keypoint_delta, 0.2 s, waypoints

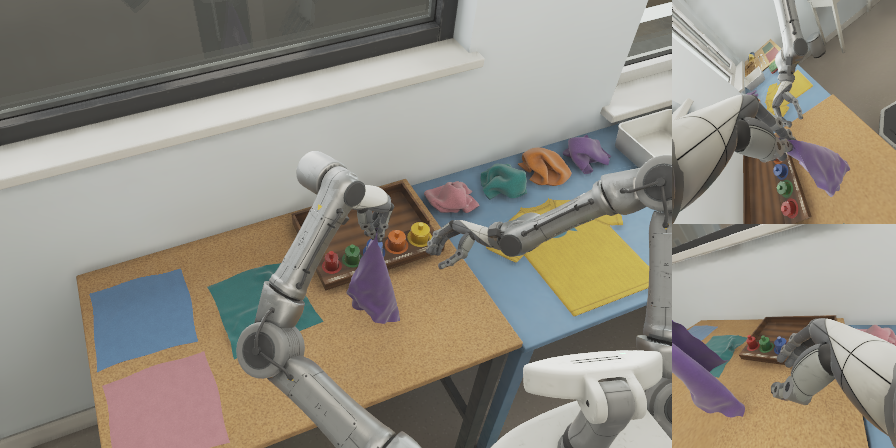R 233 1171 984, -65 71 -27, -38 0 93, 34, tips 14 26 134, 25 75 136, 7 76 135, -11 77 132. L 65 1005 910, 0 100 1, -92 0 -39, 0, tips 19 -53 133, 28 -59 137, 5 -43 131, -11 -51 131. Base. Camera 1338, -1 73 68, 100 2 0

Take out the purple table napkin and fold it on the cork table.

R500500500500500500500500500t500499500i500501500m500499500 L502500499499500501501500496t503472484i491527488m500502499r500500500 B500500500
